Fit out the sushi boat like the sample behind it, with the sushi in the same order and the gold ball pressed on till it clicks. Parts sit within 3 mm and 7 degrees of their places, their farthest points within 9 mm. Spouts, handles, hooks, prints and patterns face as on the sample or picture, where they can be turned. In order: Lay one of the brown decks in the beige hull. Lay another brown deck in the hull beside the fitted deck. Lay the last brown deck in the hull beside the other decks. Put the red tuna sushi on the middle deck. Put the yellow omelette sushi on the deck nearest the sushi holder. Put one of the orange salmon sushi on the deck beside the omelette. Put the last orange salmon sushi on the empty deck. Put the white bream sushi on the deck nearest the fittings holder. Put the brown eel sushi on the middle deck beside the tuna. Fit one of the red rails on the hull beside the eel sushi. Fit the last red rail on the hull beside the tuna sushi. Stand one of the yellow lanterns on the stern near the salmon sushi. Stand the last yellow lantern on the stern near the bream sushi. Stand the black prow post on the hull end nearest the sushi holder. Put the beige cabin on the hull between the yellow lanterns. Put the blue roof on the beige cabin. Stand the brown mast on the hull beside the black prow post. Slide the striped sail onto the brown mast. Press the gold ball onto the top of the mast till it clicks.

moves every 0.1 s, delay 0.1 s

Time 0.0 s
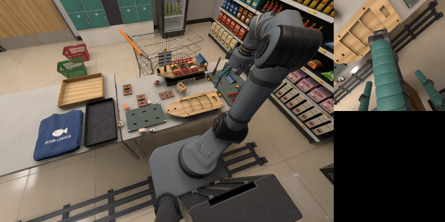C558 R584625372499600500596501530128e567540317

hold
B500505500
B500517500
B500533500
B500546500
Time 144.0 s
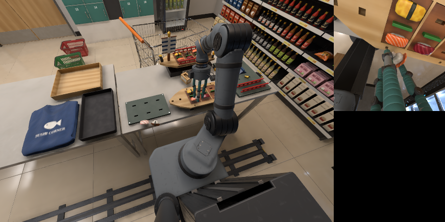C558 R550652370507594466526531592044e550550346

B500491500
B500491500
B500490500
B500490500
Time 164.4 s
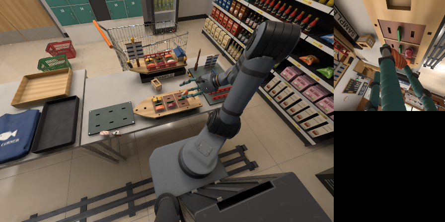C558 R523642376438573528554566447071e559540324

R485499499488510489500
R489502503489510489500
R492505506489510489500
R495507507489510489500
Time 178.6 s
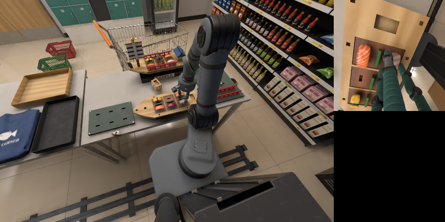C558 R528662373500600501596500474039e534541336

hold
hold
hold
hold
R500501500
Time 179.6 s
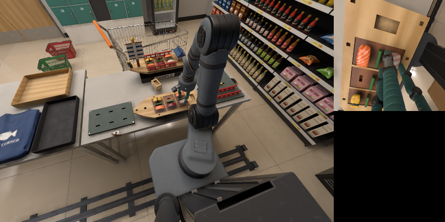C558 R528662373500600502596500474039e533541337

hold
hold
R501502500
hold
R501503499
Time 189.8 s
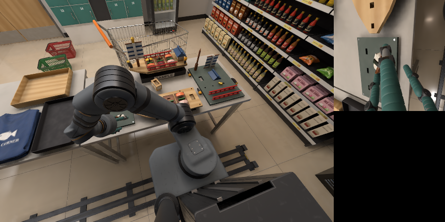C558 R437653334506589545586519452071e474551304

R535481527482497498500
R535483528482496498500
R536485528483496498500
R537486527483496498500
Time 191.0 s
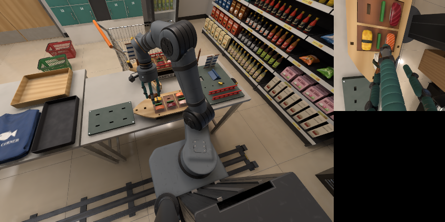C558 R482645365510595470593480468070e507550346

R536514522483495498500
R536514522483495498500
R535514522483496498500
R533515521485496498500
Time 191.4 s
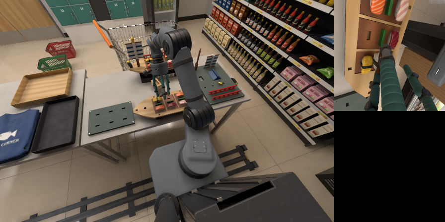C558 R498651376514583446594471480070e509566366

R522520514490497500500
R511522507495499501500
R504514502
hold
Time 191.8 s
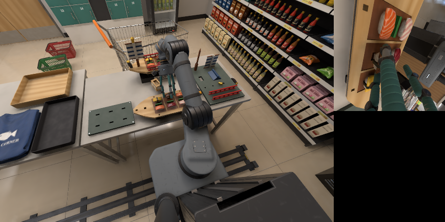C558 R504659380515577438594470485070e511578375

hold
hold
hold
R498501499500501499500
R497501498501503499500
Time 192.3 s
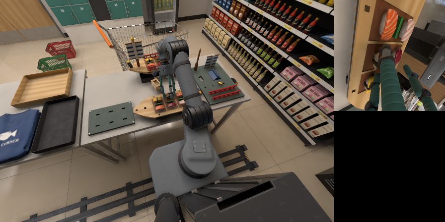C558 R504659380515577438594470484070e510577375

R497502498501502499500
R498503499
R499504499500501500500
R499505500
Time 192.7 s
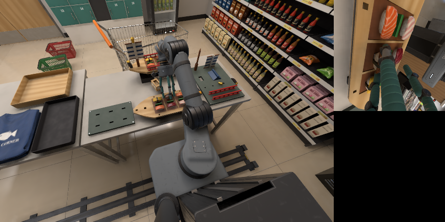C558 R503660379514578439593469482070e510577374

R500505500
R500505501
R500505501
R500505500
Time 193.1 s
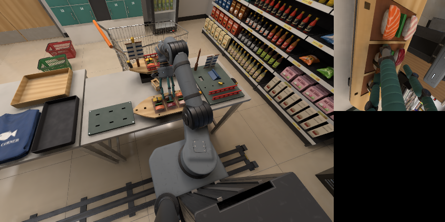C558 R503662379514578438593469481070e510579375

hold
R500500500
hold
hold
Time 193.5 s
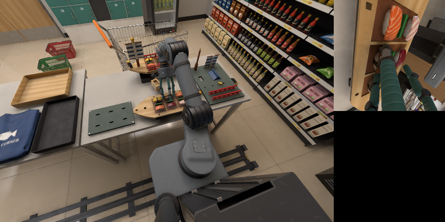C558 R503662379514578439593469482070e510578375

hold
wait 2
R500500500500500500511
hold
hold
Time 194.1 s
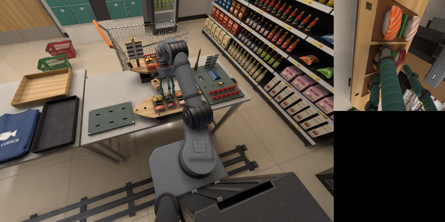C558 R503662379514578439593469482078e510578375

hold
hold
R499494505
R497485511
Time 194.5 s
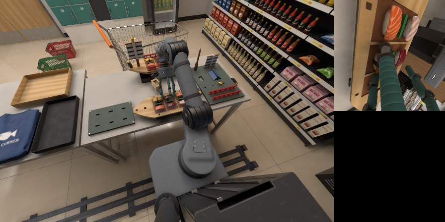C558 R503661380514578439593469482082e510578375

R500478512500499500500
R506476510501498500460
R522480509503493503460
R541487510505488505460
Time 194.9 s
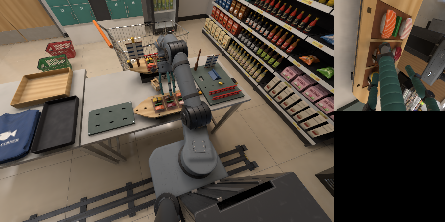C558 R507652385515580442595471486074e512575374

R552491511506486506465
R553492512506485507500
R552493512506485507500
R552495512507485507500
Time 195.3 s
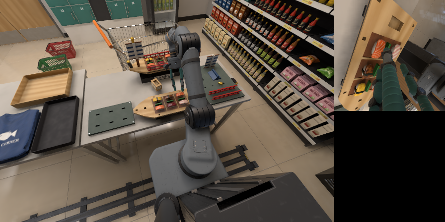C558 R526649389518586452598481503044e526566370

R552497512507485506500
R553499511507485506500
R552502511507485507500
R552504512507485507500
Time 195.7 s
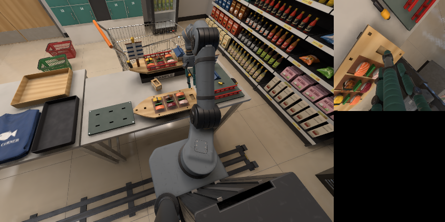C558 R550648394518592466597490524039e541560364

R552507512507486506500
R552510512507486506500
R551511511507485507500
R551511511507485507500
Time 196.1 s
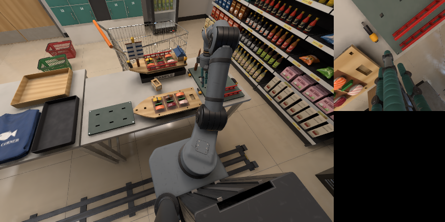C558 R573652400514597479590497544039e557559360

R551512511507486507500
R550514511507486506500
R546515510507487506500
R540514509506488505500
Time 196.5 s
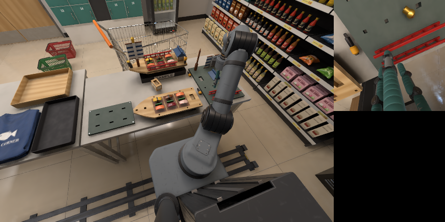C558 R595657404506599491578501562039e573564359

R533512507505490504500
R526511506504493504500
R516507504503496502500
R506503502502498500500
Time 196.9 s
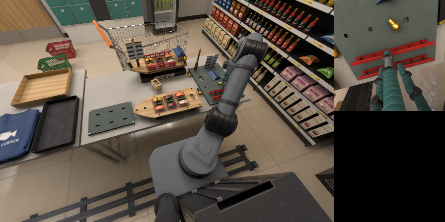C558 R608663407500600498569501572039e583571359

hold
R499499500
hold
R500508501
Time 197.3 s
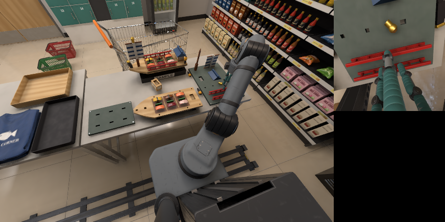C558 R609663408501600499568500573039e583570359

R498519502500500501500
R498523501
R499521500
R500513500501500500500
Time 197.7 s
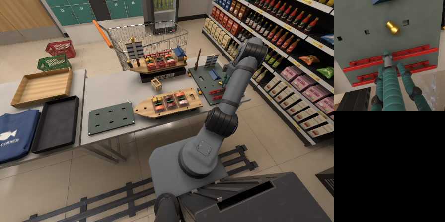C558 R608671408500600499568501573039e584574361

hold
hold
R500499500500500500461
R500500500
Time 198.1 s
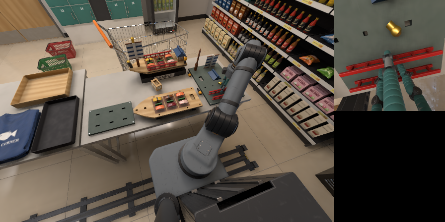C558 R608673408500600500568500573039e584574361

hold
hold
hold
hold
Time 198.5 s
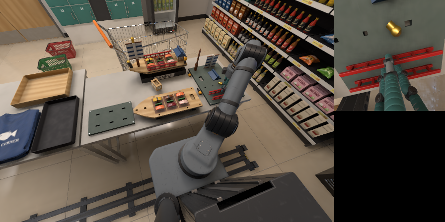C558 R608673408500600500568500573018e584574361

hold
hold
hold
R500495500
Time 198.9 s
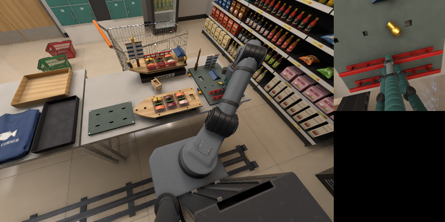C558 R608673408500600500568500573016e584574361

R500488500
R500485500
R500486500
R500491500
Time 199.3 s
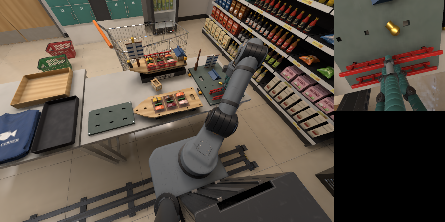C558 R608668408500600500568500573016e583572360

hold
hold
R488493499e495492495
R475485497
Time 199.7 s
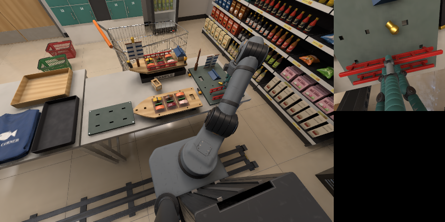C558 R606665408500600500568500573016e582570358

R463478494
R455475494
R452475494
R452476494499501501500
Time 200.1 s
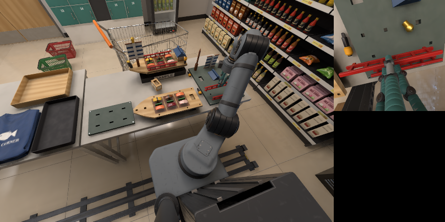C558 R588655405500600500568500573016e571559354

R452476493
R451477493
R451479493
R450482493
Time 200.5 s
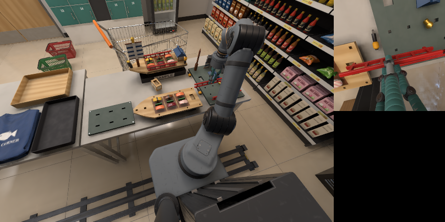C558 R570646403500600500569500572016e558550348

R448486493
R447491493
R447497493
R447503493
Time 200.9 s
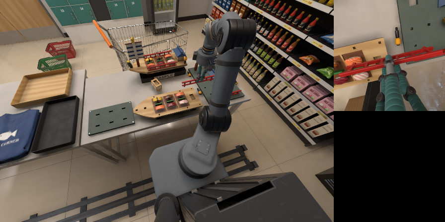C558 R544641399500600500569500572016e546546344

R448509493
R448513494
R449516493
R450517493
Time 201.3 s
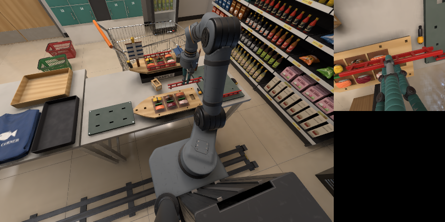C558 R521646396500600499569501572016e534546345

R452518493500501501500
R455519494
R464517495
R475513497
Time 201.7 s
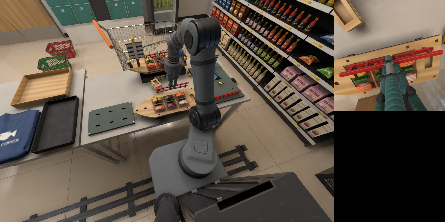C558 R504653393500600499570501572016e522549348

R488507499
hold
hold
hold
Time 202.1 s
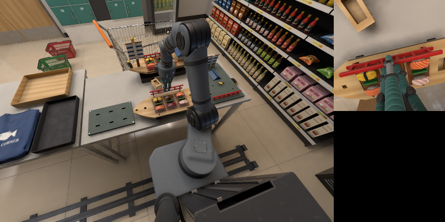C558 R499656393499600499570501572016e520549349

hold
R501501499500499500500
R502503497
R502504497
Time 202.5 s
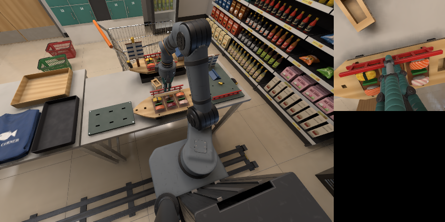C558 R499657392499600499569501572016e520549349

R501504498e503502501
R501504498e502503501
R501504499e501502501
R500504500
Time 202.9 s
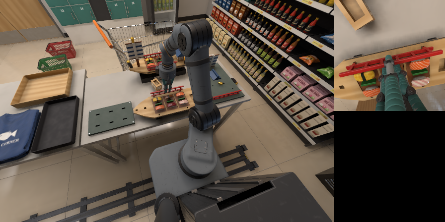C558 R500658391499600499569501572016e521550349

R500505500
R500505500
R500505500
R500506500
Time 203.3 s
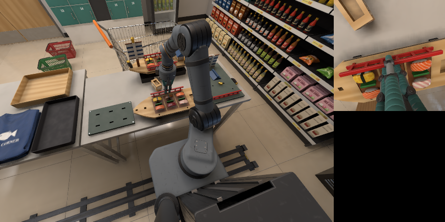C558 R500660391499600499569501572016e521551350

R500506500
R500506500
R500506500
hold
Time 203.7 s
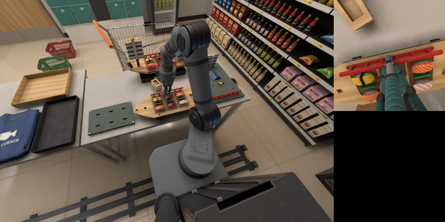C558 R500662392499600500569501572016e520551351

hold
R500501501
hold
hold
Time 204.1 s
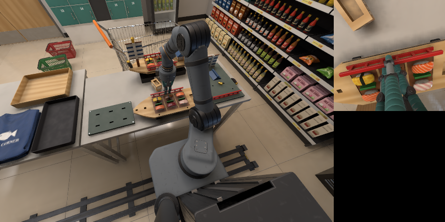C558 R500662392499600499569501572016e520551351

hold
R500500500
hold
hold
hold
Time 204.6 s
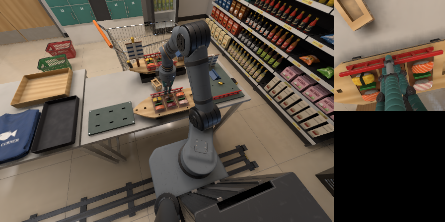C558 R500662391499600499569501572016e520551351

R500500500500500500510
R500500500500500500509
hold
hold
hold
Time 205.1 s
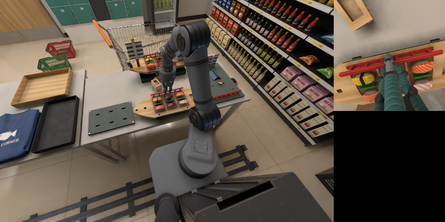C558 R500662391499600499569501572025e520551351

R500497500
R501491500
R501486500
R500482500
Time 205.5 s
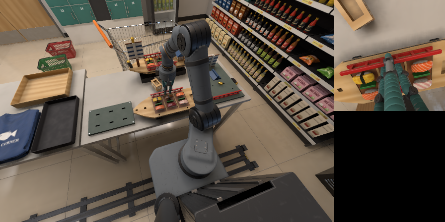C558 R500658391499600499569501572025e521550349

R500481500
R500483500
R500489500
R500495501
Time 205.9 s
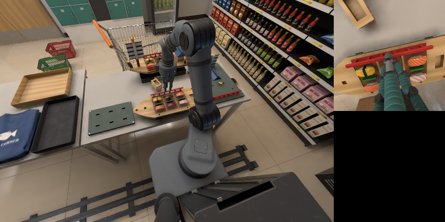C558 R500651391499600499569501572025e522548346

hold
hold
hold
B500496500
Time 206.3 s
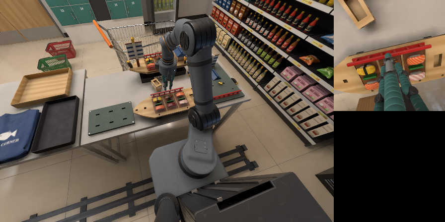C558 R500651391499600499569501572025e522548346

B499485500
B499471500
B500458500
B500449500
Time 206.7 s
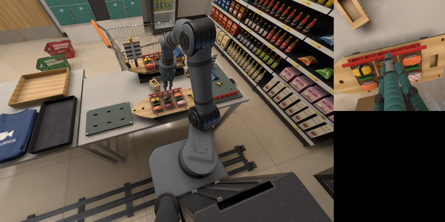C558 R500651392500600499569501572025e523548347

B500443500
B499441500
B499443500
B500448500
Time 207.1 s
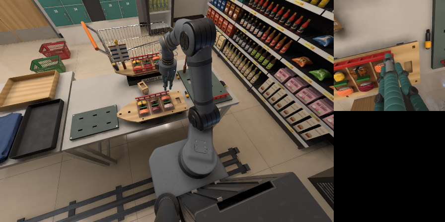C558 R500651391499600499569501572025e522548347

B500457500
R498500499500500499500 B500469500
R498500499 B500484500
hold
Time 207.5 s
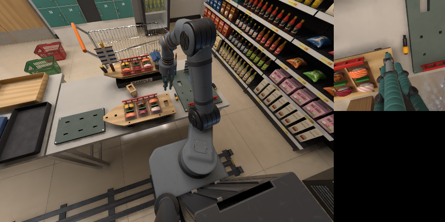C558 R499651391499600499569501572025e521548346

hold
hold
hold
hold
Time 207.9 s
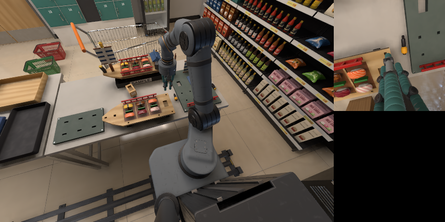C558 R500651391500600499569501572025e522548346

hold
hold
R512502498500500500514
R526504495
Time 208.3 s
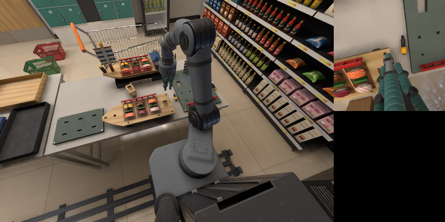C558 R502651391500600499569501572026e523547346

R539505493
R547505491
R550506490
R550506490
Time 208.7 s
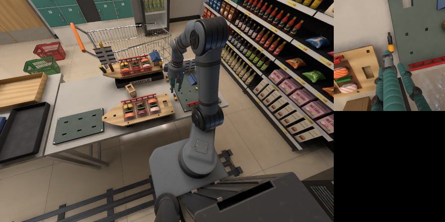C558 R518654388499600499569501572039e535545343

R550507491
R549507491
R549507490
R549507490
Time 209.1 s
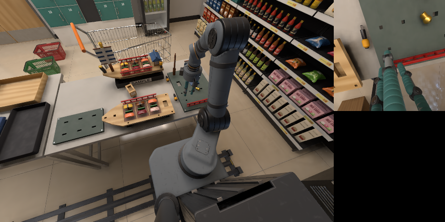C558 R540657384499600499569501572039e547545340

R547510491
R542513492499499499500
R533513494
R524511496
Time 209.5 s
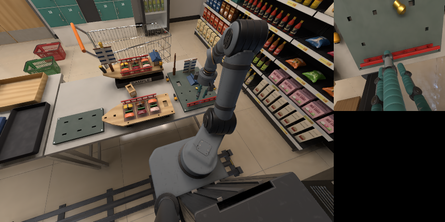C558 R561662380499600499568501573039e557546340

R513506497
hold
hold
hold
